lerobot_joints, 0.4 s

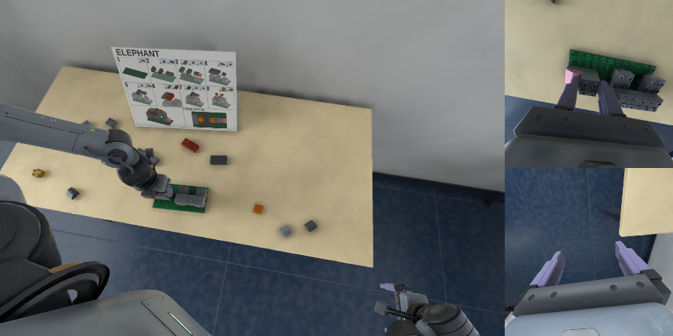R joints -15 5 7 122 20 -109 32, 329 -330 137, 0 0 -100, 84 54 0, 94. L joints 57 86 -114 120 -37 -27 -38, 196 415 66, 0 0 -100, 51 -86 0, 39. Torso joints 515. Base. Camera 205 34 862, 29 22 -93, 60 -80 0
{"right_j1.pos": -14.8, "right_j2.pos": 4.6, "right_j3.pos": 7.2, "right_j4.pos": 122.0, "right_j5.pos": 20.3, "right_j6.pos": -108.9, "right_j7.pos": 32.1, "right_grip.pos": 100, "left_j1.pos": 56.6, "left_j2.pos": 85.8, "left_j3.pos": -114.0, "left_j4.pos": 120.4, "left_j5.pos": -37.5, "left_j6.pos": -27.5, "left_j7.pos": -37.8, "left_grip.pos": 41, "t1.pos": 515.2, "forward.pos": 0.0, "left.pos": 0.0, "turn_left.pos": 0.0}

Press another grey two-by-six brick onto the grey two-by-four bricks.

{"right_j1.pos": -14.7, "right_j2.pos": 4.6, "right_j3.pos": 7.2, "right_j4.pos": 122.0, "right_j5.pos": 20.3, "right_j6.pos": -108.9, "right_j7.pos": 32.1, "right_grip.pos": 100, "left_j1.pos": 58.4, "left_j2.pos": 89.5, "left_j3.pos": -111.6, "left_j4.pos": 123.1, "left_j5.pos": -41.9, "left_j6.pos": -26.3, "left_j7.pos": -38.7, "left_grip.pos": 41, "t1.pos": 515.4, "forward.pos": -0.1, "left.pos": 0.0, "turn_left.pos": 0.0}
